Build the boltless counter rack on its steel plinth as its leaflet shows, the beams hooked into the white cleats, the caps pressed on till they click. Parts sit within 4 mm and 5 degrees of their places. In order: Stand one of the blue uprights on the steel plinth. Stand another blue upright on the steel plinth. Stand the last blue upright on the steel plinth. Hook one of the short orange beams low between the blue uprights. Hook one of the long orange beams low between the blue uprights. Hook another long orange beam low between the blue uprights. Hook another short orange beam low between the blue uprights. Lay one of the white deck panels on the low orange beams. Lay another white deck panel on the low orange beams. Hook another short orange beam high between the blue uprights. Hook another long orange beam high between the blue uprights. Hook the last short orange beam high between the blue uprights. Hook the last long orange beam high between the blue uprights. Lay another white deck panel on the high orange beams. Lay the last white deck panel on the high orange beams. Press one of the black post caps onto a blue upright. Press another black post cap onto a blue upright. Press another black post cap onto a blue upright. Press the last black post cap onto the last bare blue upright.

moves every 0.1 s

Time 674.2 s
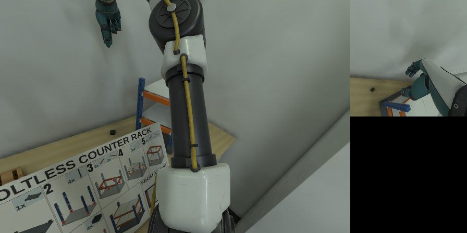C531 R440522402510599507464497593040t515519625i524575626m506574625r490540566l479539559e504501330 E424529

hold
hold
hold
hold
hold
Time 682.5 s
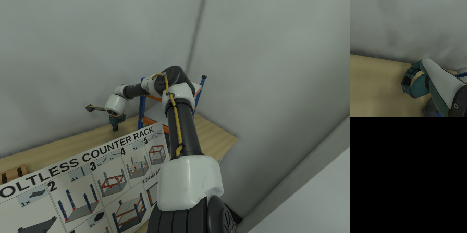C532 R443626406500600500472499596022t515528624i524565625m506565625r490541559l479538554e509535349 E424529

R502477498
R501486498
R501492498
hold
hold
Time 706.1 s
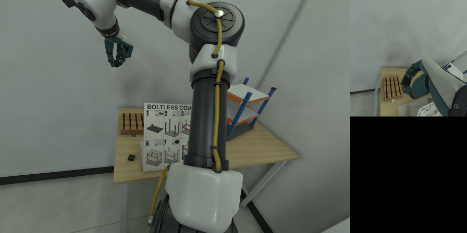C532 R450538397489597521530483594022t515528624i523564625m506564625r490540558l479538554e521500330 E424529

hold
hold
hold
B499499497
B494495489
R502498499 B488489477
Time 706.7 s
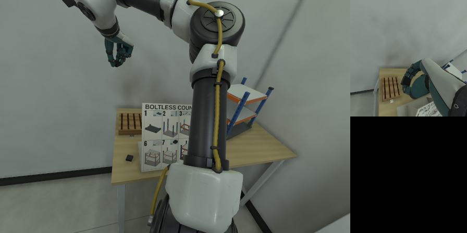C531 R450538397490597521530483594022t515528624i523564625m506564625r490540558l479538554e521500330 E424529

B480484464
B474479453
B469476444
B466473437
B463471432
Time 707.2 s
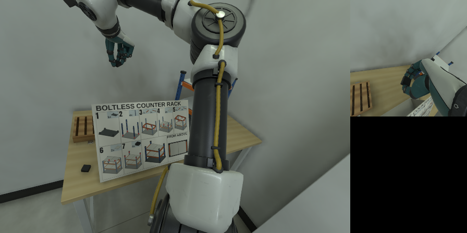C532 R450538397489597521530483594022t515528624i523564625m506564625r490540558l479538554e517500329 E424529

B462470430
B462471431
B464472434
R500497497501500500500 B467474438
B472477447
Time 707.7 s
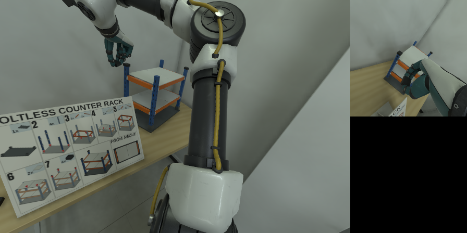C532 R450538397489597521530483594022t515528624i523564625m506564625r490540558l479538554e516500329 E424529

B477481457
B483486468
B490492481
hold
hold
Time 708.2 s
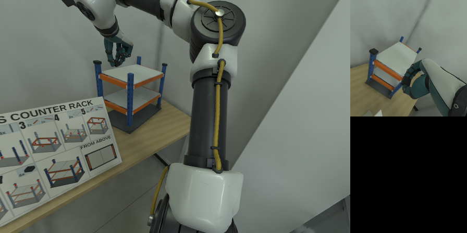C532 R449538396489597521530483594022t515528624i523564625m506564625r490540558l479538554e520500330 E424529

hold
hold
hold
R503498499
hold
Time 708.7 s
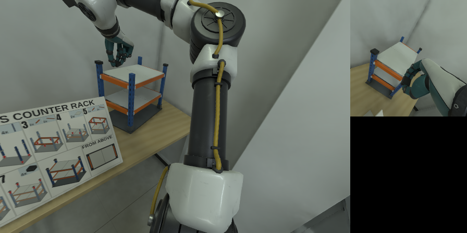C532 R450538397489597521530483594022t515528624i523564625m506564625r490540558l479538554e521500330 E424529

hold
hold
hold
hold
R508498506502502501500
R516498515503504502500
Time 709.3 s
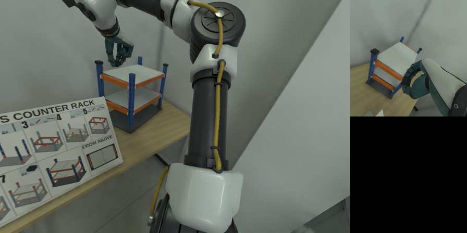C532 R450538397489597522530482594022t515528624i523564625m506564625r490540558l479538554e522500330 E424529

R525500524505506503500
R529501528506507503500
R526506525506507503500
R520510519504506502500
R511513509
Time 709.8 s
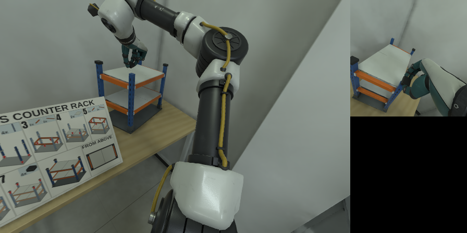C532 R461540410487594530541477588022t515528624i523564625m506564625r490540558l479538554e529509336 E424529

R505512503
R501509499
R501504499
hold
R501499499
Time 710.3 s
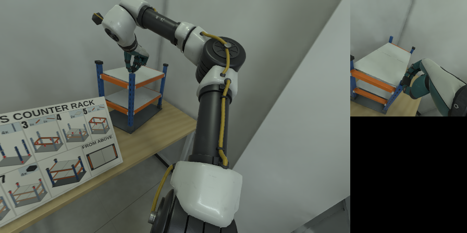C532 R463545411488594531542477588022t515528624i523564625m506564625r490540558l479538554e530512339 E424529

hold
hold
hold
R501501498501500500500
R501505497
R501507497
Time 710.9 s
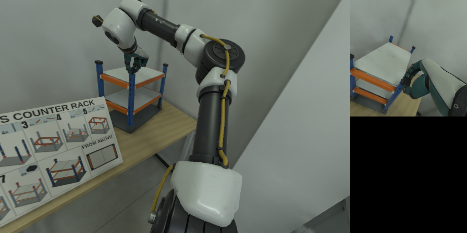C532 R463547411488594532542476588022t515528624i523564625m506564625r490540558l479538554e531513339 E424529

R501506498
hold
R501501499
R500498501
R500498503
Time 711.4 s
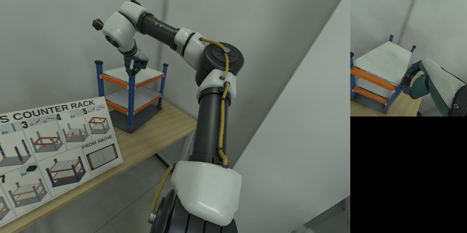C532 R462548411488594532542476588022t515528624i523564625m506564625r490540558l479538554e531515340 E424529

R499497503
R499498502499500499500
R500499501496500498500
R500499501494500498500
R500499501492500497500
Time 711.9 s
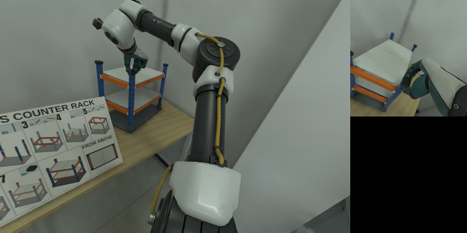C532 R462549413490596527541479589022t515528624i523564625m506564625r490540558l479538554e528513339 E424529

R500499501491500497500
R500499501490500496500
R500499501490500497500
R500499501491500496500
R500499501491500497500
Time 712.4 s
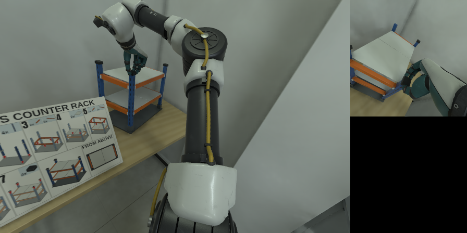C532 R462549413496599510540492591022t515528624i523564625m506564625r490540558l479538554e520510338 E424529

R500499501492500497500
R500499500493500498500
hold
R501499499498500499500
hold
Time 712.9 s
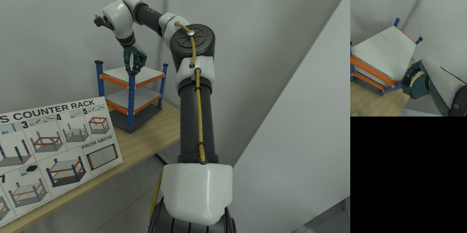C532 R462550413499600502540499592022t515528624i523564625m506564625r490540558l479538554e514509338 E424529

hold
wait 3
R501500498
R501502498
R501504498
R501504498
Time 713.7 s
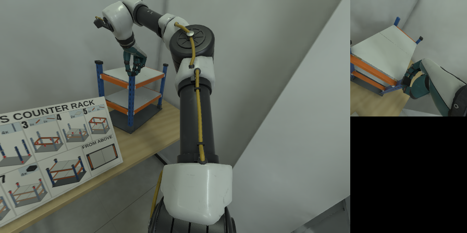C532 R462551413499600502540498592021t515528624i523564625m506564625r490540558l479538554e514510338 E424529

hold
R501503499
R501503499499500501500
hold
hold
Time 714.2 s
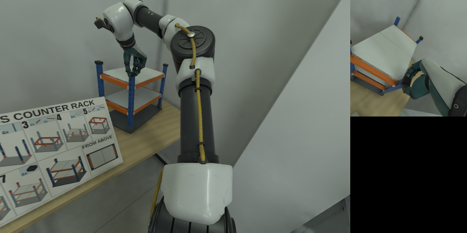C532 R462551414499600502540499592021t515528624i523564625m506564625r490540558l479538554e514510339 E424529

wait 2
R501501499
R501499499
R501497499
R501496498
R501496498
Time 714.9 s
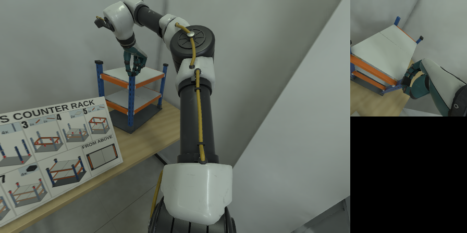C532 R462551413499600501540499592022t515528624i523564625m506564625r490540558l479538554e514510338 E424529

hold
R501496498
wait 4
Rt501509498i499495499m500495499
Rt500499500i500499500m500499500
Rt500498500i500502500m500502500
Rt500496500i500504500m500504500
Rt500493500i500510500m500510500r500500502l500500501
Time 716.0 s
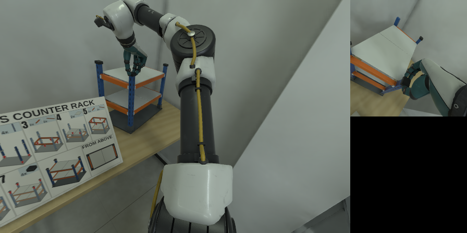C532 R462550413498600502540499592027t515525624i523566625m506567626r490540558l479538554e514510338 E424529

Rt500494500i500508500m500508500l500500502
Rr500501504l500501504
Rr500500504
R501492498r500500503l500501503
R501479498r500500502
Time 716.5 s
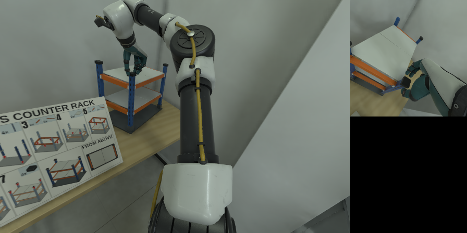C532 R462550413499600501540499592041t515519624i523574625m506574626r490541564l479539558e514510338 E424529

R498472500503501502500r500500502
R493474504507504505500
R488483509510507508500
R485489512512508511500r500500501
R483492513513508513500
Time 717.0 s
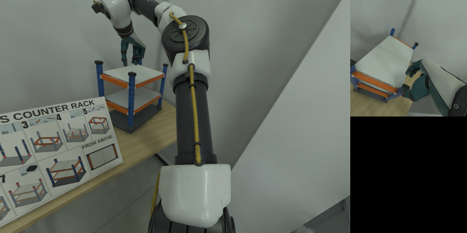C532 R457540417490599513547493588041t515519624i523574625m506575626r490540566l479539559e509507335 E424529

R484493511513507513500
R487493508511506511500
R490494505508504509500
R494495502505502506500
R497497500
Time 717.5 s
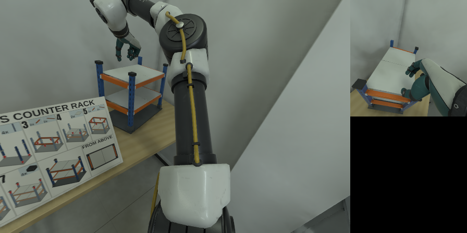C532 R450538422476592529556489582041t515519624i523574625m506575626r490541566l479539559e509506335 E424529

R500497499501500501500
hold
hold
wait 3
B502501503
B507506513
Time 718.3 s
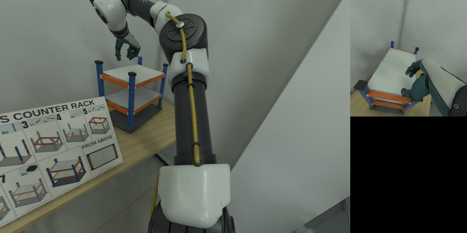C532 R450538423475592530556489582041t515519624i523574625m506575626r490541566l479539559e508506335 E424529

B513513528
B520520544
B527526556
B532531566
B534535573
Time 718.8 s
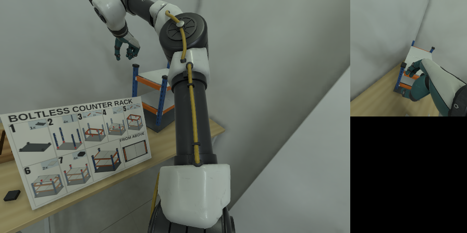C532 R450538422475592530556489582041t515519624i523574625m506575626r490541566l479539559e508506334 E424529

B535537577
R502498498 B535537577
B534535574
B532532568
B527527559
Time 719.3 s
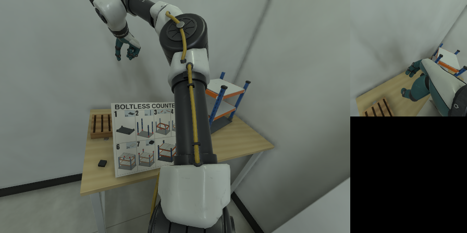C532 R450538423475592530556488582041t515519624i523574625m506575626r490541566l479539559e509506335 E424529

B522521546
B515515532
B508508516
hold
hold
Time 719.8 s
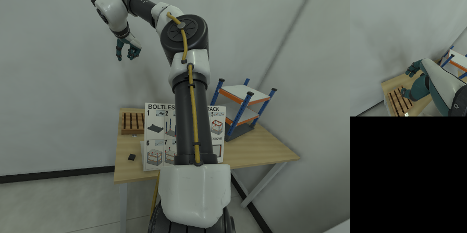C532 R451538423475592530556488582041t515519624i523574625m506575626r490541566l479539559e510507336 E424529

hold
R498498497
hold
hold
hold
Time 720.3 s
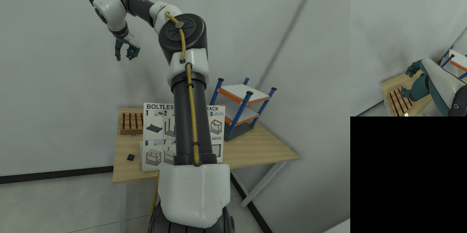C532 R450538423475592530556488582041t515519624i523574625m506575626r490541566l479539559e508506335 E424529

hold
hold
hold
R499510495498503502500t500502501i500498500m500498500
R497522491495506504500t501503500m500498499
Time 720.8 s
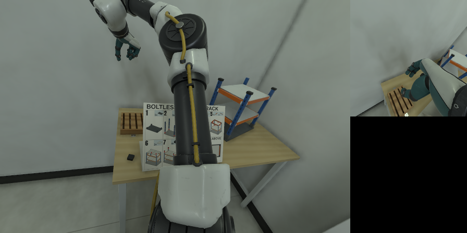C532 R450539422475592530557490581040t515519624i523574625m506574626r490541566l479539559e508507335 E424529

R495537486493510506500t501509499i500495499m500495499r500500498l500500498
R495544483491513507500t500501500i501500500m500499500r500499500l500500501
R497550480490516507500i500501500m500501500l500500501
R499550478490517507500r500500501
R502549476491518506500m500501500
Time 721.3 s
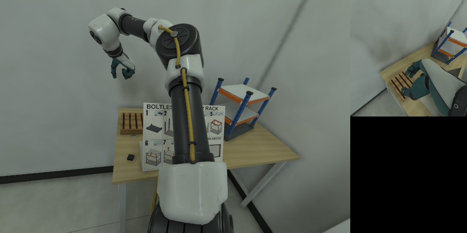C532 R447561415470593523574507567036t515522624i524573625m506573625r490540566l478539560e507511338 E424529

R504548475491518505500t500499500
R506547473492518504500
R508545473492519503500
R511543471492519501500
R512542470493520500500
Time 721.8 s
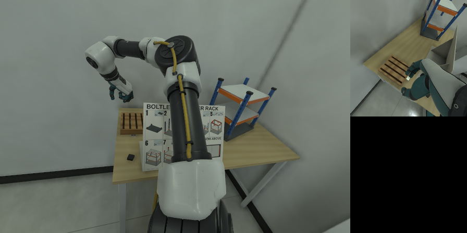C532 R450584402471594520590520539037t515521624i523573625m506573625r490540566l479539560e507517342 E424529

R514540469494520499500
R516537469494520499500
R518534469495520497500
R519533467495520496500
R521531466496519495500
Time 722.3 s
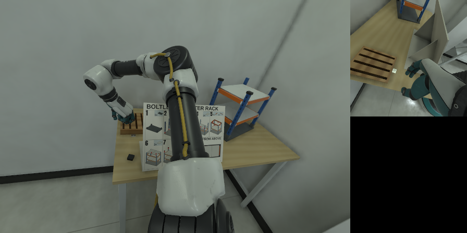C532 R458602388481596520598518506037t515521624i523573625m506573625r490540566l479539560e507523344 E424529

R522529466497519495500
R523526466498519493500
R524524465498519492500
R523520467499518492500
R522516470499516492500
